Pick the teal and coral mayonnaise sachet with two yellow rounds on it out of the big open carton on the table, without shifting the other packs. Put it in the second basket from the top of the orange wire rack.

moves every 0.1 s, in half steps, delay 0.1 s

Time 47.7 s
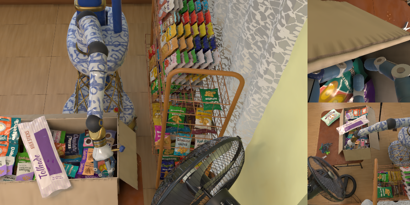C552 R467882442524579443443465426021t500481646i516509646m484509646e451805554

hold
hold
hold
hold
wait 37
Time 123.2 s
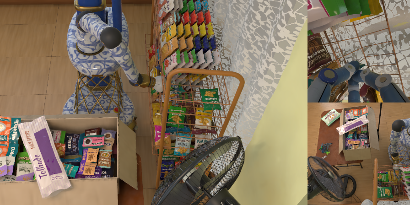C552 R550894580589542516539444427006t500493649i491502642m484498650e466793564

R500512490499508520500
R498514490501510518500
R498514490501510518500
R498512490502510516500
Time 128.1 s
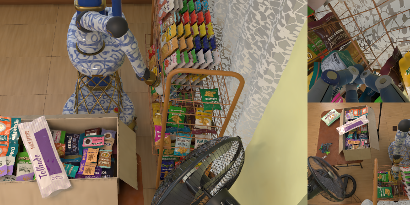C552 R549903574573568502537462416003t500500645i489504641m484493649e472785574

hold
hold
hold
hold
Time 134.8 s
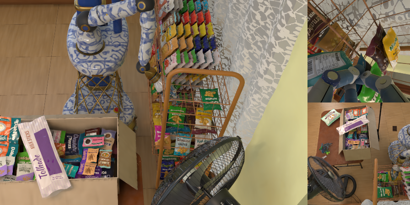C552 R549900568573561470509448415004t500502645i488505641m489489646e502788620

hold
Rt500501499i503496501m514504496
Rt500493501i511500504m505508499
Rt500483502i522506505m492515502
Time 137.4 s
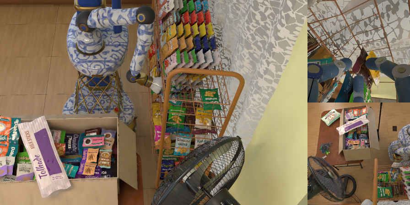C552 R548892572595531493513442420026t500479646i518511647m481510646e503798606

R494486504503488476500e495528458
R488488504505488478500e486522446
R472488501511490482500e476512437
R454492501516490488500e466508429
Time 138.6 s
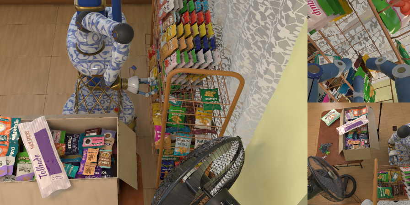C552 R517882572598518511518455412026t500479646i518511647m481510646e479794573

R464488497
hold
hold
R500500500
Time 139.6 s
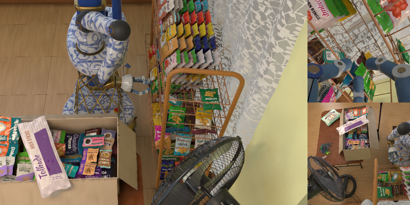C552 R510880572597522513522456413026t500479646i518511647m481510646e475789573

done
